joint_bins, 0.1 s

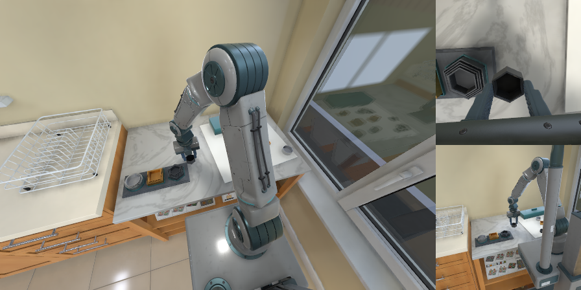R joints -5 25 20 122 -16 35 35, 445 156 122, 1 -1 -100, 4 -100 1, 44. Torso joints 549. Base. Head -15 51. Camera -3 130 736, 61 -17 -77, -26 -96 0

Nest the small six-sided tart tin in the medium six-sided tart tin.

116 132 126 122 127 131 140 87 128 128 128 128 128 128
